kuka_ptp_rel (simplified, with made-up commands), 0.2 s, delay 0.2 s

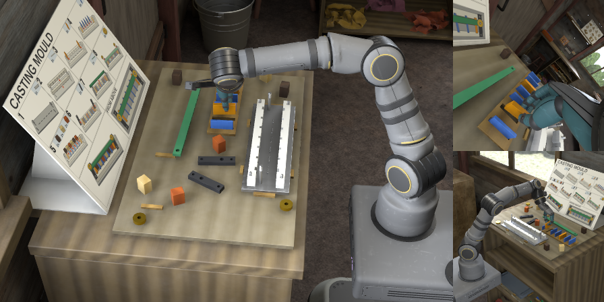R joints 46 23 55 83 -56 91 102, 484 -136 71, 0 0 -100, -3 -100 0, 4, tips 12 30 104, 20 46 105, 6 48 104. Torso joints 359. Base. Camera 360 1114 1112, 7 -72 -69, -100 -9 -1

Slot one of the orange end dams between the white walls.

PTP_REL {A1 0.05, A2 -3.14, A3 4.21, A4 3.78, A5 3.23, A6 3.32, A7 3.51}
GRIP(0.0)
